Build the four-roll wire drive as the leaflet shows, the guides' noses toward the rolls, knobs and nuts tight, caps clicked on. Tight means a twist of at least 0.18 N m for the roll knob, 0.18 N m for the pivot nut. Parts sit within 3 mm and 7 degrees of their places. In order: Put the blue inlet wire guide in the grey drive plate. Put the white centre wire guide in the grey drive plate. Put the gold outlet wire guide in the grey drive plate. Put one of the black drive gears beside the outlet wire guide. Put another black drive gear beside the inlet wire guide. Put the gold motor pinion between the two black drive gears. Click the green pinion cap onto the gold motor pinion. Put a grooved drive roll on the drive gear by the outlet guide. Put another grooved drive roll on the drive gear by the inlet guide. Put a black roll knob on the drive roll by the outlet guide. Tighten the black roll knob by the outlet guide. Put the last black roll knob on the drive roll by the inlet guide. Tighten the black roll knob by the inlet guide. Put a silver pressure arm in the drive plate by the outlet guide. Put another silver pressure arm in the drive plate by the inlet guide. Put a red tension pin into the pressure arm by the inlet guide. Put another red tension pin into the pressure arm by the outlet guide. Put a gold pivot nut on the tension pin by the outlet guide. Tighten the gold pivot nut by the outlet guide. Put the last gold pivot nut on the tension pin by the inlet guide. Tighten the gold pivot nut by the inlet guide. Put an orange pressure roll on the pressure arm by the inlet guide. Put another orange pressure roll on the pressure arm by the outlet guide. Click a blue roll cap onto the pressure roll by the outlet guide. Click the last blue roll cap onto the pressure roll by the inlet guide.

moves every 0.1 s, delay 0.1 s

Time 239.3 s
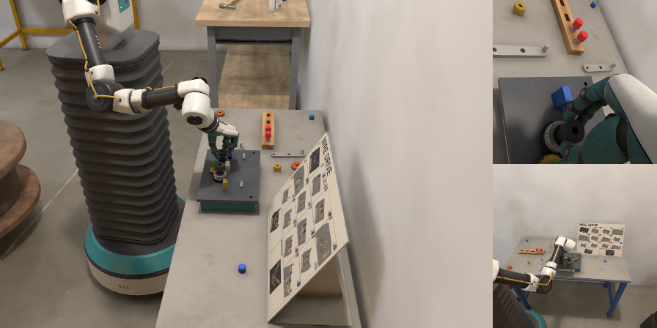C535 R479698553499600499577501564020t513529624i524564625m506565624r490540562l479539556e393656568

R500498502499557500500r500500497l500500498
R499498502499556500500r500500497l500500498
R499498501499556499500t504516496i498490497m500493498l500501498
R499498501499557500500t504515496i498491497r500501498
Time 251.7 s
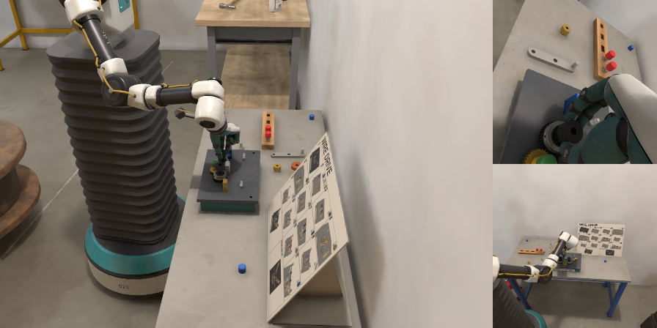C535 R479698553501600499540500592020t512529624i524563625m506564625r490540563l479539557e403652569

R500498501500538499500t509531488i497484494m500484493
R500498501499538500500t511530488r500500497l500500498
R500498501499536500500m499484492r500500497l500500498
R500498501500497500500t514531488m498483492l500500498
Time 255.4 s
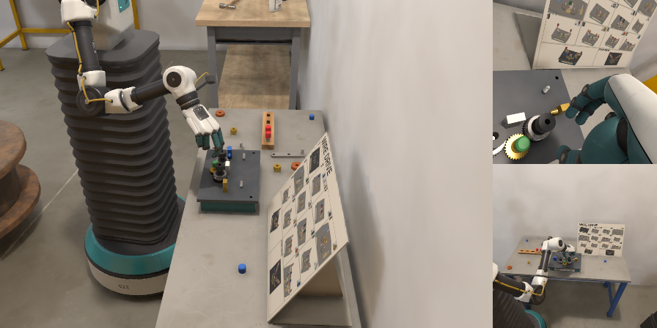C535 R471684535501600500563499422033t515523624i524571625m506571625r491540566l479539559e382664576

R493499484500539501500
R493500484500539501500
R493500484500539501500
R492500483500539501500
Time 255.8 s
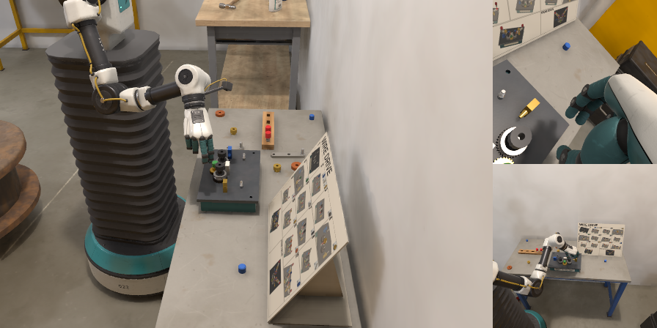C535 R468684528501600500514500401033t515523624i524571625m506571625r491540566l479539559e392664581

R492500482500538501500
R491501481500538501500
R491505482500532501500
R492510485500523500500
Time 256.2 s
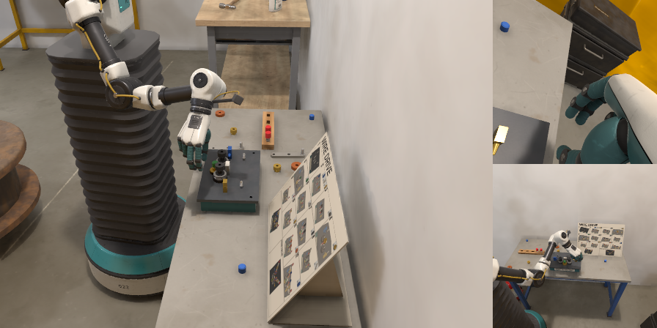C535 R465685520501600500462501407033t515523624i524571625m506571625r491540566l479539559e404659580

R495509491500513500500
hold
hold
hold
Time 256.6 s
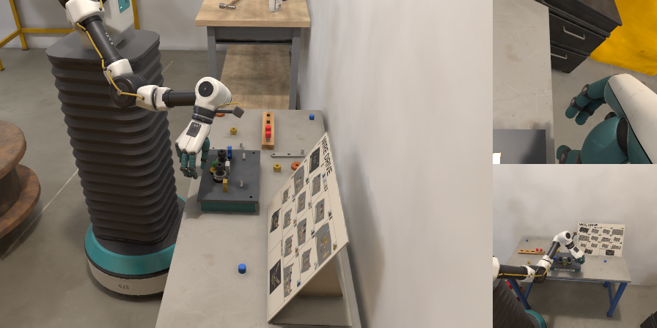C535 R464689517501600500448501415033t515523624i524571625m506571625r491540566l479539559e408656578

hold
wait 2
R500499501
hold
hold
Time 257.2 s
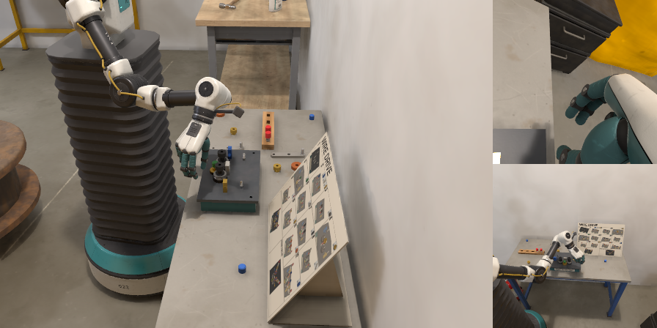C535 R464689517500600500448501415033t515523624i524571625m506571625r491540566l479539559e408656579

R499498501
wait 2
B500500502
B502501511
B504502524
B505502538
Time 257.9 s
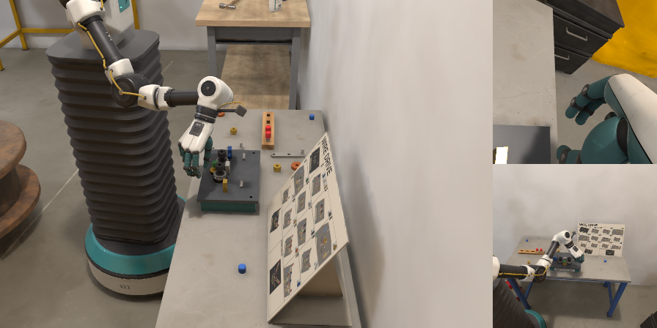C535 R467689519501600500450501413033t515523624i524571625m506571625r491540566l479539559e409656579

B507503550
B509504561
B509504568
B510504572
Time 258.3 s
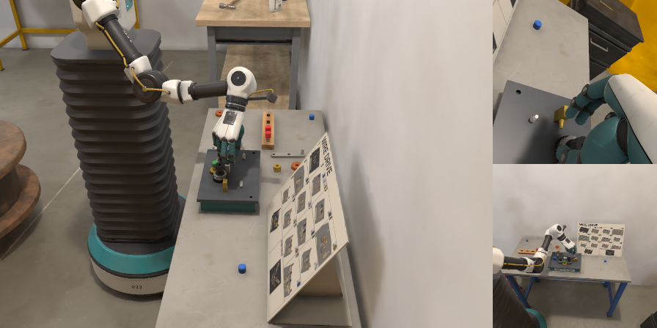C535 R493689536500600501464501407033t515523624i524571625m506571625r491540566l479539559e424656585

B510505573
B510505570
B509504565
B508504558
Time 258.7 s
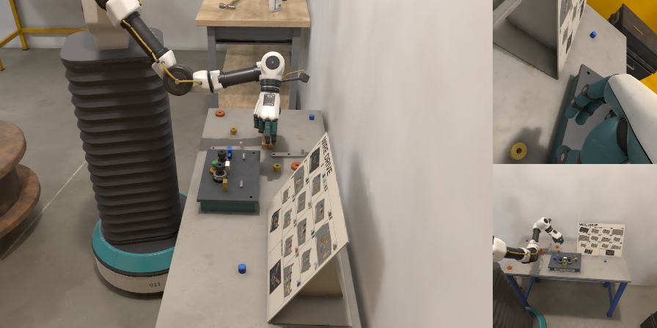C535 R521689565500600500485500401033t515523624i524571625m506571625r491540566l479539559e444656599

B507503548
B505502535
B503501521
hold
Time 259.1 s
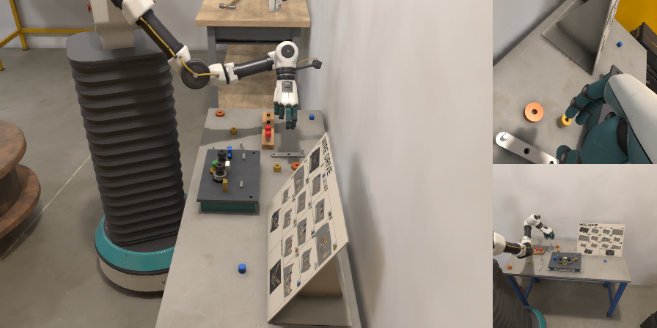C535 R535689586500600500498500400033t515523624i524571625m506571625r491540566l479539559e455656610

hold
R498510501 B500500500
R498525502
R498542503
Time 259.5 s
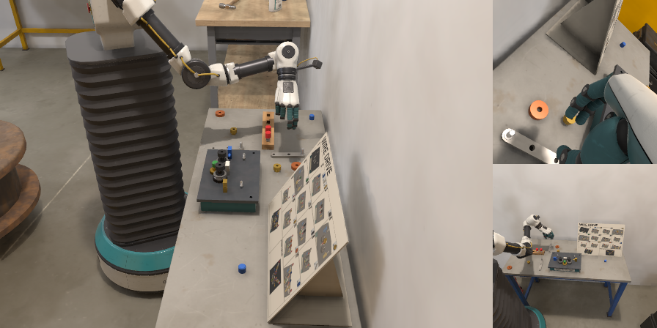C535 R536692587500600501499501400033t515523624i524571625m506571625r491540566l479539559e456656611

R499549502
R499551501
R499547500
R499537500
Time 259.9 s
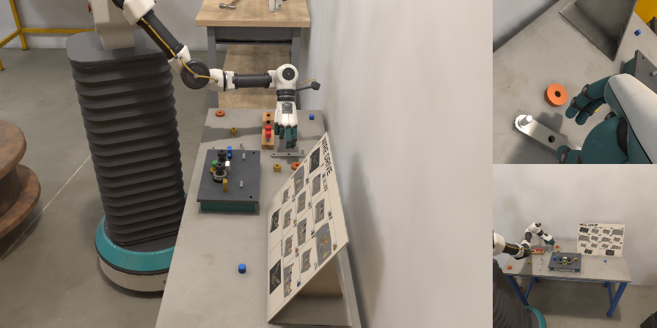C535 R536712587500600501499501400033t515523624i524571625m506571625r491540566l479539559e455657614

R498527500
R498514501
hold
hold
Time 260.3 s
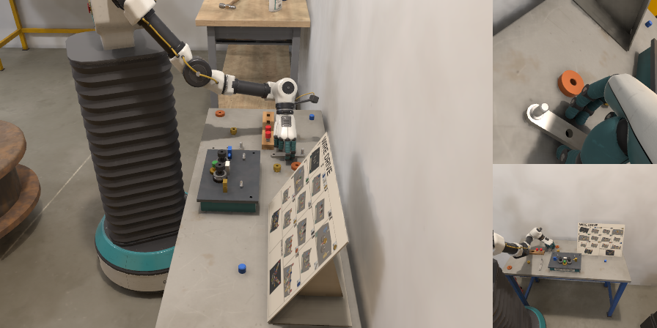C535 R536722587500600500499500400033t515523624i523571625m506571625r491540566l479539559e456657617

R499499501
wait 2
R499499501500499500500t500504500i500496500m500496500
hold
Ri500495500m500496500
Rt500503500i500495500m500496500
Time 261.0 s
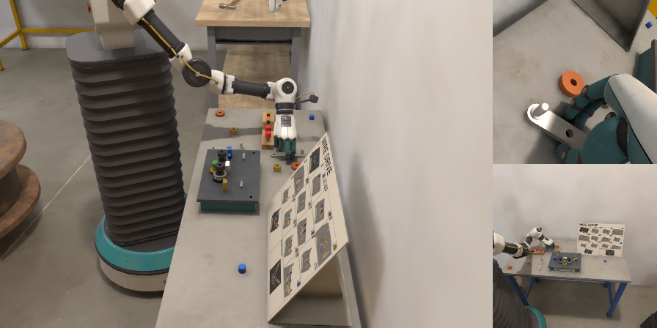C535 R536722587500600500500500400028t515526624i523569625m506568625r491540566l479539559e456657617

Rt500503500i500495500m500496500
Rt500503500i500495500m500496500
Rt500503500i500495500m500496500
Rt500499500i500494500m500501500
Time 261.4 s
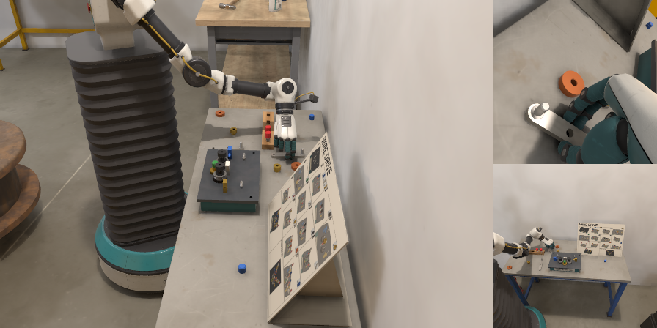C535 R536722587500600500500500400021t515528624i524564626m506564625r491540566l479539559e456657617

Rt500503499i500498499m500499499
Rt501508498i499497498m500497498r499500498l500501499
Rt501514497i499495498m500494498r500500497l501500497
Rr500500497l501500497
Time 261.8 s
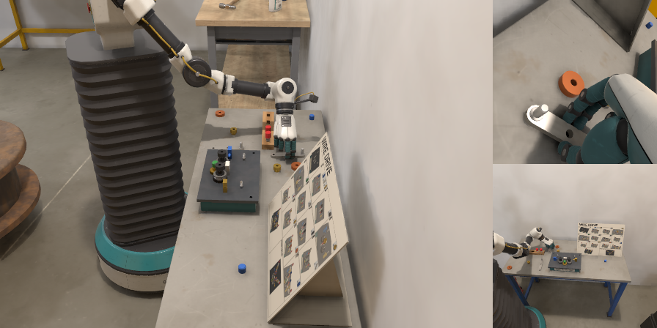C535 R536722587500600500500500400020t515528624i524562626m506563625r491540566l479539559e456657617

R499492499t501512497r500500497l501501497
R499480497i499494498m499494498r500500497l501500497
R500470494499493500500i499493498r500500497l500500498
R499469491499479500500r500500497l500500498
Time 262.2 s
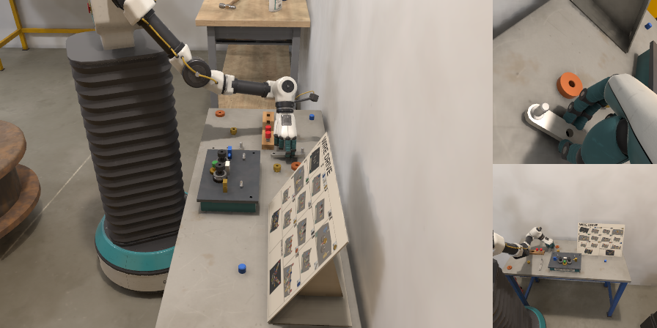C535 R536719586500600500500500400018t515530624i524562625m506563625r490540561l479539555e455657616

R498474489500467500500
R499478489500462500500i499494498r500501498l500501498
R500481489500461500500
R500483489500461500500
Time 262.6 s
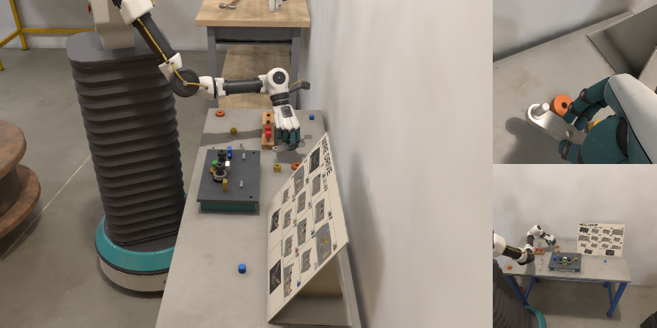C535 R536709582500600500537500407017t515530624i524562625m506562625r491540558l479540553e445662605

R500484490500461500500r499501499l500501499
R500485490500461500500
R500485490500461500500
R500485489501461500500r500501499l500501499
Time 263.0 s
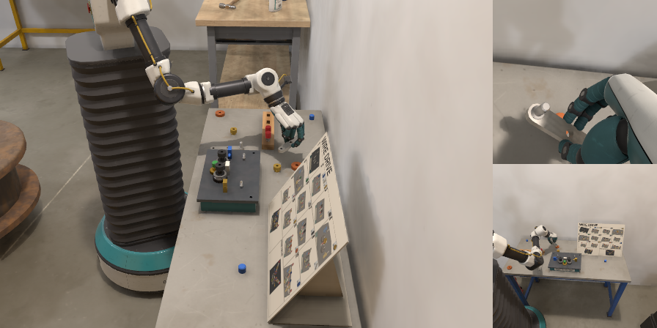C535 R536703578500600499580500440017t515530624i524562625m506562625r490541557l478541551e435660587

R500485489501461500500
R500485489501461500500
R500485488501461500500
R501484487501462500500
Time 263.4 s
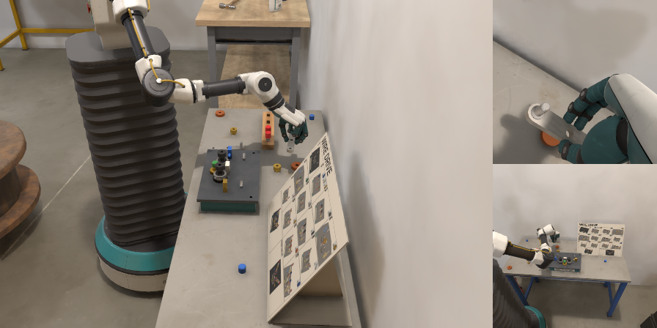C535 R536699574499600499599500484017t515530624i524562625m506562625r490542556l478542551e431647568

R501484486501464500500
R501482486501465500500
R501483488501471500500
R501488494501484499500
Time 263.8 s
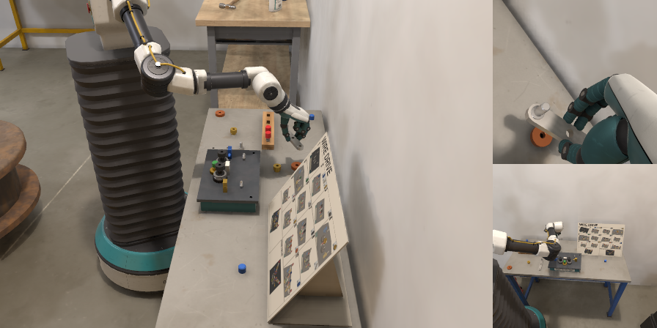C535 R536693568499600499591501541017t515530624i524562625m506562625r490542556l478542551e436633558

hold
hold
hold
B499499500
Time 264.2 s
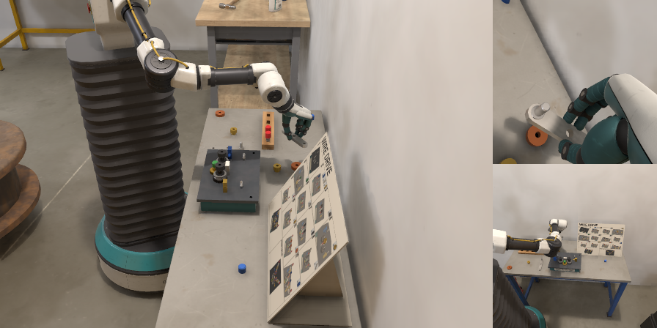C535 R537690567500600500585500553017t515530624i524562625m506562625r490542556l478542551e438631558

B494497500
B487494500
R497498499500500500500 B480491499
B473488499
